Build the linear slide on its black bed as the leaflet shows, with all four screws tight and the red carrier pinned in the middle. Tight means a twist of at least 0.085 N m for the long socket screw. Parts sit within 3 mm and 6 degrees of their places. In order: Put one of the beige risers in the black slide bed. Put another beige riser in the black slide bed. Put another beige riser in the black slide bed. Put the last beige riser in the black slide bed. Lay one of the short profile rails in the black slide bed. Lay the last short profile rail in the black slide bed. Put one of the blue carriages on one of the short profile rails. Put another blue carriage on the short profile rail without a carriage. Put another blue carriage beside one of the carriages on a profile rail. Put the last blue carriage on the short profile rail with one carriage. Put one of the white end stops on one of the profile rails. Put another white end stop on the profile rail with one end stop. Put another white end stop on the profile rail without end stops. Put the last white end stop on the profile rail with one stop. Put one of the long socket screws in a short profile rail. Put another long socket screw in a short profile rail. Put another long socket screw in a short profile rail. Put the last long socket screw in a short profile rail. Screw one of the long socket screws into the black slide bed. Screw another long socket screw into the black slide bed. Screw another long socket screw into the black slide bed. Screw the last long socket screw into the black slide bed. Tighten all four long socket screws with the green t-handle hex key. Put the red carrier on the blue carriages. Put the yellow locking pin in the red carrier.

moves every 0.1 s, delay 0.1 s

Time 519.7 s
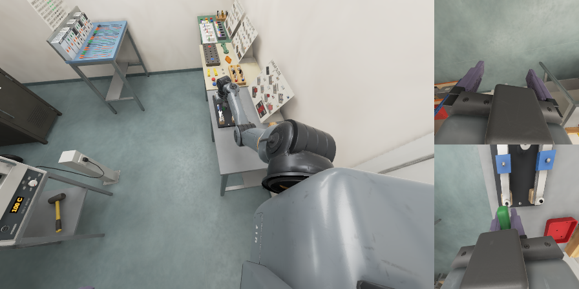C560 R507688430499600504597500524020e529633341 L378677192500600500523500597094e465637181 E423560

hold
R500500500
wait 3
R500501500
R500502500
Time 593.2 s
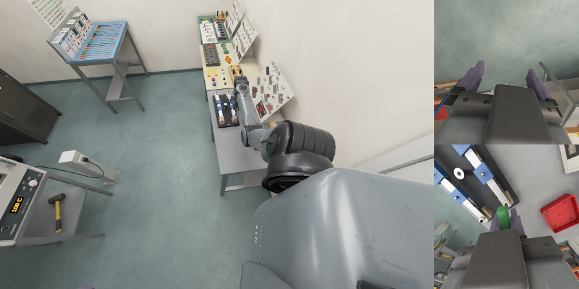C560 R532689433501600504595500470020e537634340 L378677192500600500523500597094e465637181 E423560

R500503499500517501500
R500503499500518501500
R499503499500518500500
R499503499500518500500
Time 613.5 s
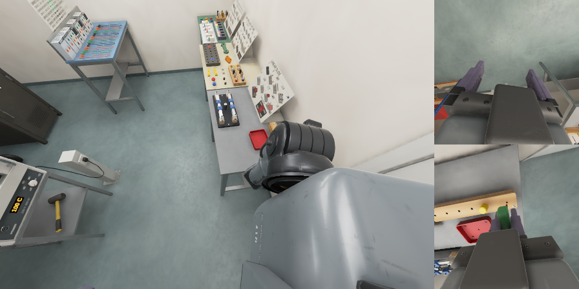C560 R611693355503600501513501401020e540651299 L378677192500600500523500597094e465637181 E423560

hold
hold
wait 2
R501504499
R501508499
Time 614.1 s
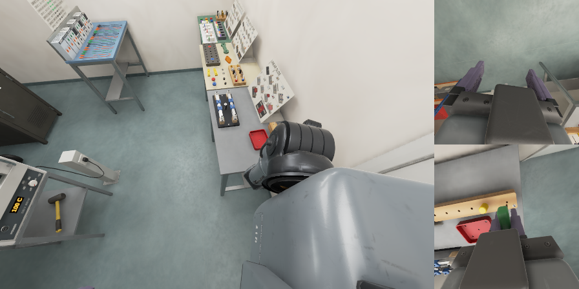C560 R611694355503600501513501401020e540651299 L378677192500600500523500597094e465637181 E423560

R501508499
R501505500
R501503501
R500502500
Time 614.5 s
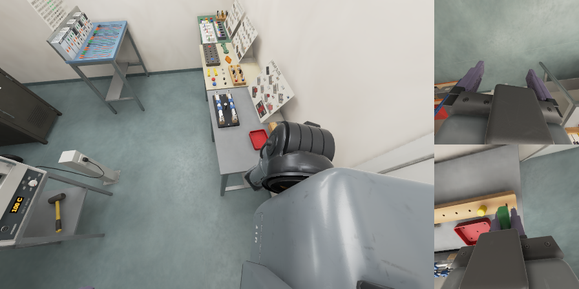C560 R611697354503600501513501401020e541651298 L378677192500600500523500597094e465637181 E423560

hold
R500500500
hold
hold
hold
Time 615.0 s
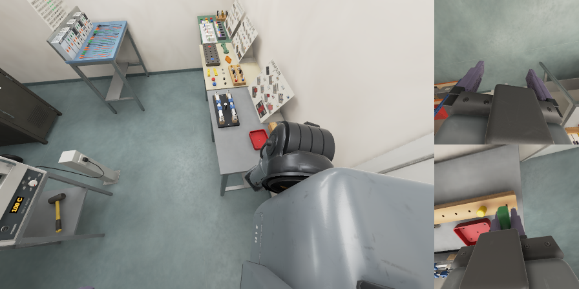C560 R611697354503600501513501401020e541651298 L378677192500600500523500597094e465637181 E423560

hold
R500501501
hold
R500502500
hold
R500502500
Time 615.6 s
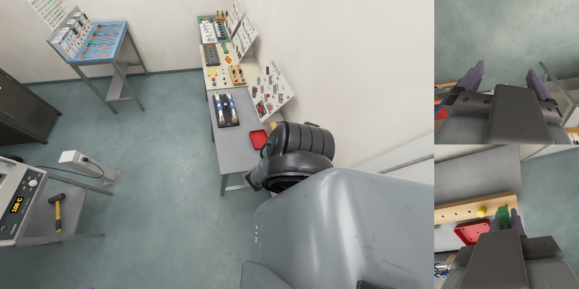C560 R611698354503600501513500401020e541651297 L378677192500600500523500597094e465637181 E423560

R500503500
hold
R500500500
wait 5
R499499500
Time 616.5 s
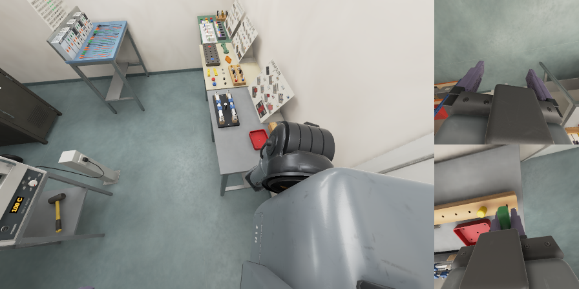C560 R611698354503600501513501401020e541651297 L378677192500600500523500597094e465637181 E423560

R499498499
R500498500499500500500
R500499500
hold
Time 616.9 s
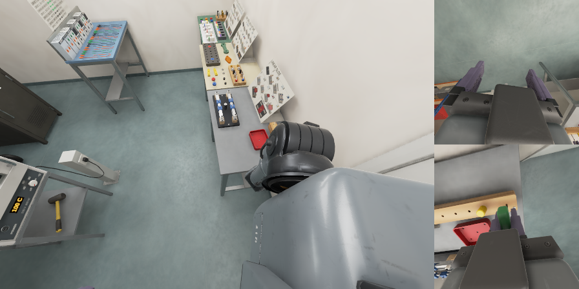C560 R611697354503600500513500401020e541651297 L378677192500600500523500597094e465637181 E423560

hold
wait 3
R500501500
hold
R500501500
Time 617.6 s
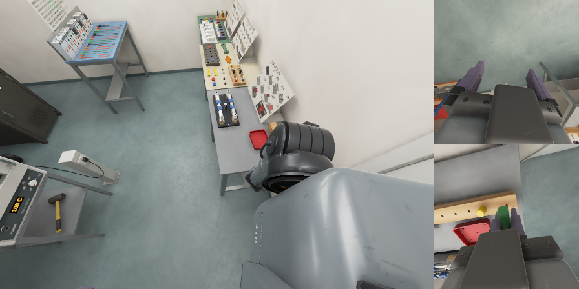C560 R611698354503600500513500401020e542651297 L378677192500600500523500597094e465637181 E423560

R500502500
R500502500
R500502500
R500502500
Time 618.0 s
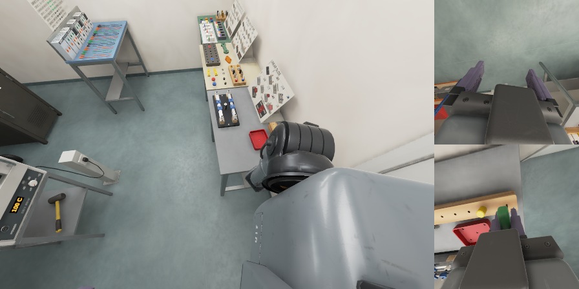C560 R611698354503600500513500401020e542652297 L378677192500600500523500597094e465637181 E423560

R500502500
R500503500
R500504500
R500505500
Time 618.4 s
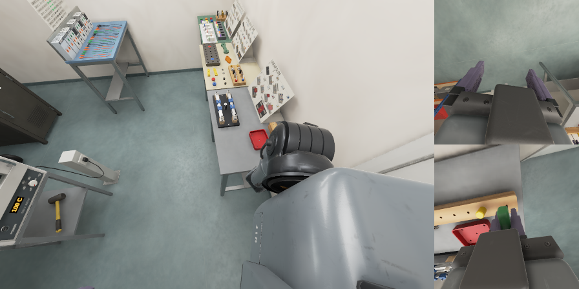C560 R611699354503600500513500401020e542652297 L378677192500600500523500597094e465637181 E423560

R500505500
R500505500
R500505500
R500505500
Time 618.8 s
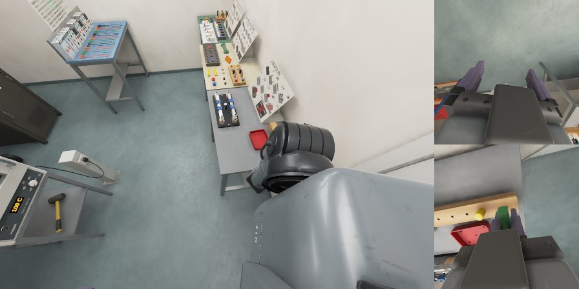C560 R611702354503600500513500401020e543652295 L378677192500600500523500597094e465637181 E423560

R500505500
R500505500
R500505500
R500505500
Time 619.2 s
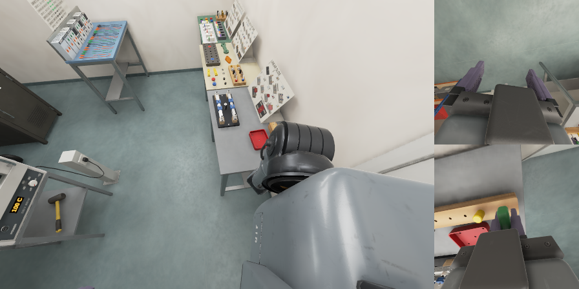C560 R611704354503600500513500401020e543652294 L378677192500600500523500597094e465637181 E423560

R500505500
R500505500
R500505500
R500505500
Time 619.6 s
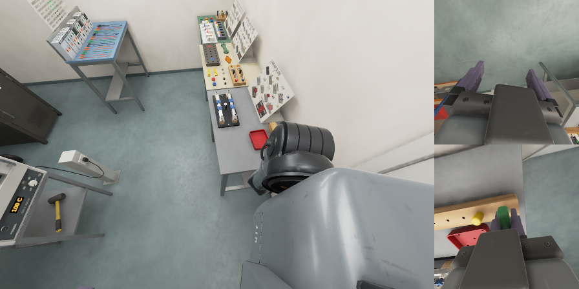C560 R611707354503600500513500401020e544652294 L378677192500600500523500597094e465637181 E423560

R500505500
R500505500
R500504500
hold
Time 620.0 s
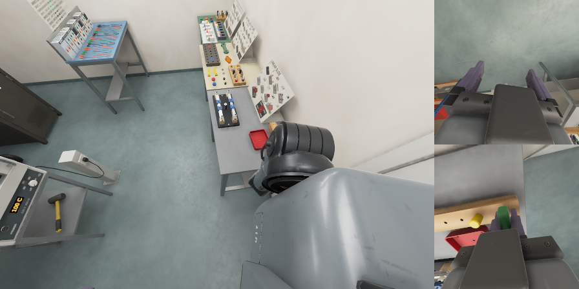C560 R611709354503600500513500401020e545652293 L378677192500600500523500597094e465637181 E423560

hold
hold
R500500500500500500517
hold
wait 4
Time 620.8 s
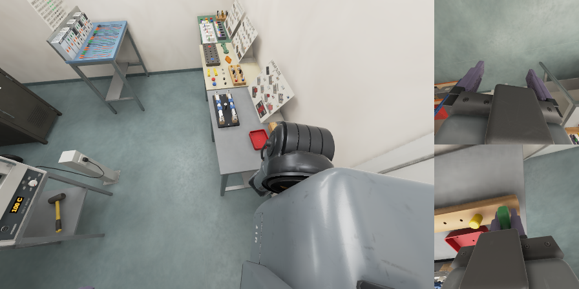C560 R611709354503600500513500401026e545652293 L378677192500600500523500597094e465637181 E423560

hold
hold
hold
hold
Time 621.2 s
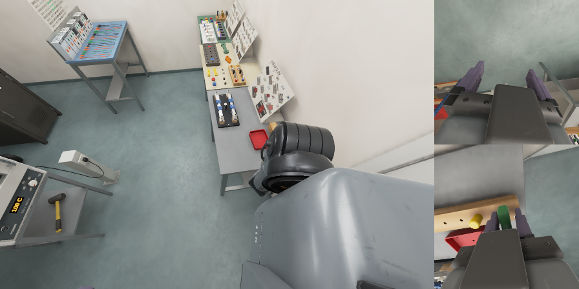C560 R611709354503600500513500401037e545652293 L378677192500600500523500597094e465637181 E423560

R500491500
R500482500
R500475500
R500471500
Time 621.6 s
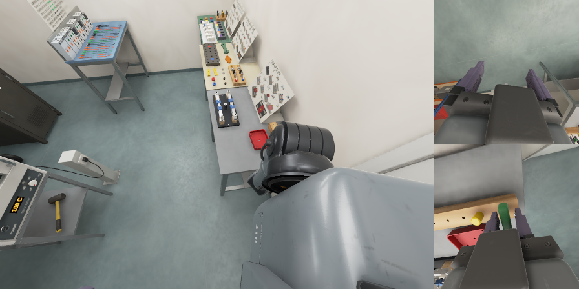C560 R611705354503600500513500401037e544652294 L378677192500600500523500597094e465637181 E423560

R500472500
R499476500500500500500
R500483500
R500489500
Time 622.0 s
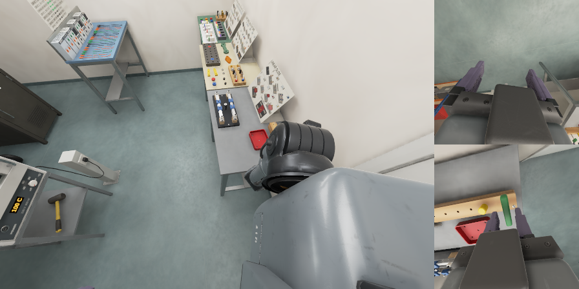C560 R611692354503600501513500401037e540651299 L378677192500600500523500597094e465637181 E423560

R500494500
hold
hold
hold
R500500501
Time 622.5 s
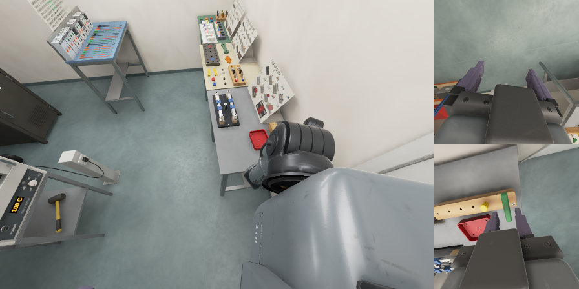C560 R611690354503600500513500401037e540651300 L378677192500600500523500597094e465637181 E423560

R500498505
R499495514501500498500
R497492524502500497500
R494490531502499496500e512499500
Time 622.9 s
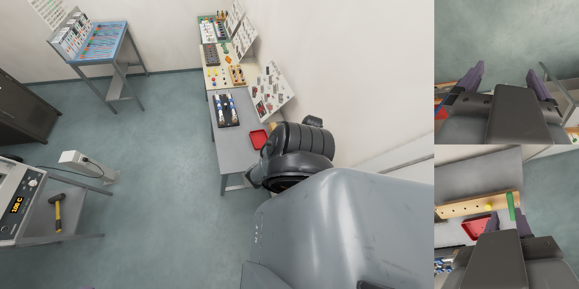C560 R610688359505600501513501401037e541651300 L378677192500600500523500597094e465637181 E423560

R490488537502499495500e516499500
R486488539502499495500e518499501
R481489540502499495500e519498502
R477491539502499494500e519497502
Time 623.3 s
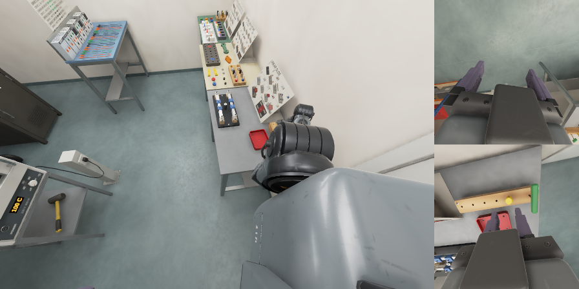C560 R604683377513599504515502401037e551650301 L378677192500600500523500597094e465637181 E423560

R473495535502499494500e519496501
R471499528501499494500e518496500
R471503521501499494500e517496500
R472506516501499495500e515497500
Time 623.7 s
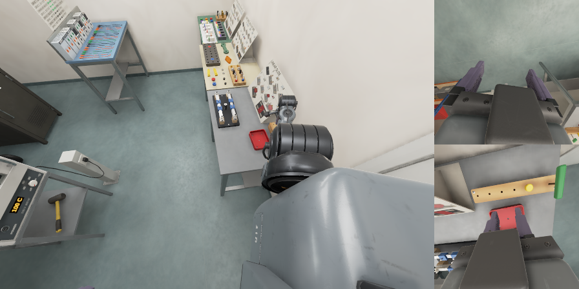C560 R592682390523597506517502401037e559649301 L378677192500600500523500597094e465637181 E423560

R476508511500499496500e513497500
R480508506500500496500
R485507502500500497500
R490506500
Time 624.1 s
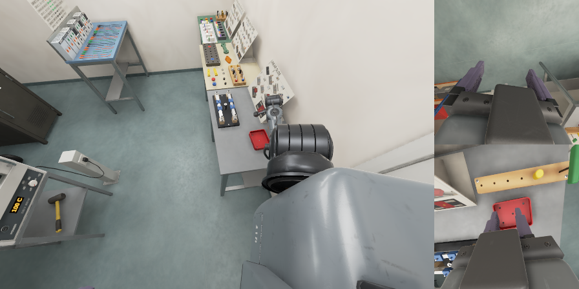C560 R583685394529596506517501401037e564647301 L378677192500600500523500597094e465637181 E423560

R495503500500499499500
hold
R500500500500500500500
hold
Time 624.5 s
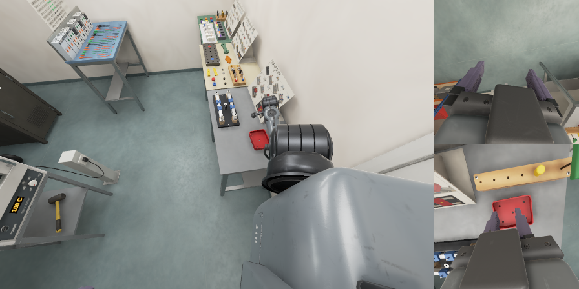C560 R581686394530595506518500402037e565647301 L378677192500600500523500597094e465637181 E423560

hold
R501504501500500501488
R501507501
R500505500
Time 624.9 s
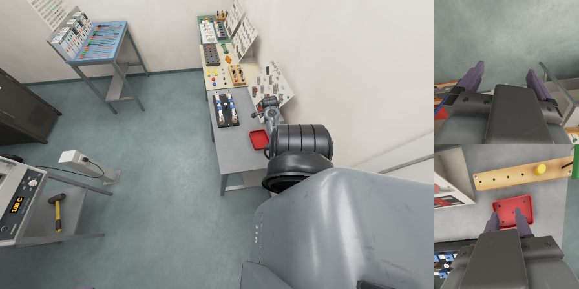C560 R581688394529595506518501402037e564647301 L378677192500600500523500597094e465637181 E423560

hold
hold
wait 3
R500502500 L500502500
R500508500e502507501 L500508500e500508500
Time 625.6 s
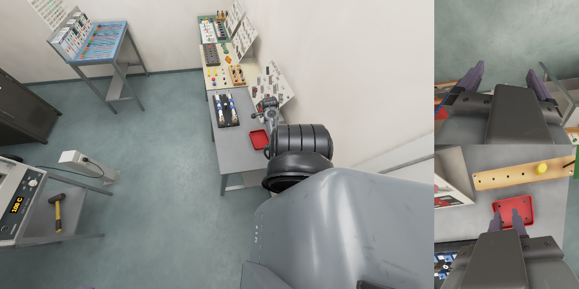C560 R581688394529595506518501402025e564647301 L378677192500600500523500597094e465637181 E423560

R500516500e502516501 L500516500e500517500
R500523500e500521500 L501523500e500521500
R500525500e499521500 L500525500e500521499
R500524500e500521500 L500524500e500521499
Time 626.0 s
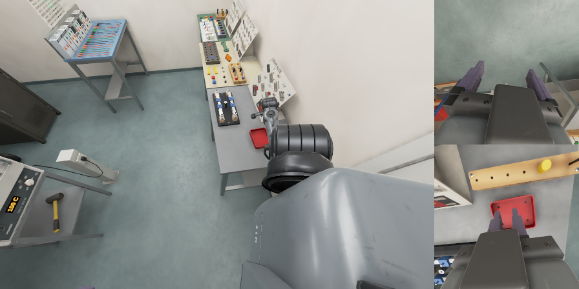C560 R584691393529595506519501402025e568649300 L384680188500600500521500598094e470639178 E423560

R500521500e500521500 L500522500e500521499
R500520501e500520500 L500520500e500521500
R499518500e500520500 L500517500e500520501
R500512500e500519501 L500512500e500519502
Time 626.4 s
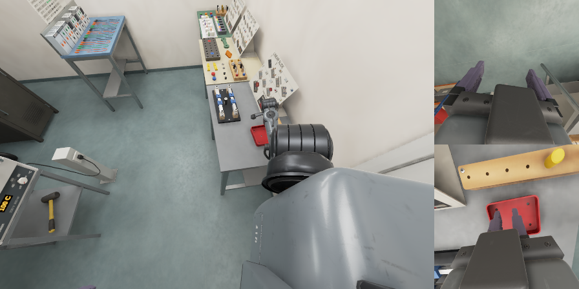C560 R583695393529595506518501402025e567653299 L382684189500600500522500598094e469643178 E423560

Le499510502
hold
hold
hold
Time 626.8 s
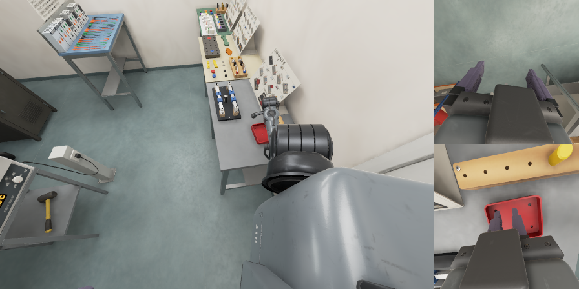C561 R582688391529595506519501402025e566647298 L381677187500600500521500598094e467637177 E423560

hold
R495501506500500498500
R489502513500500497500
R484502520501500496500
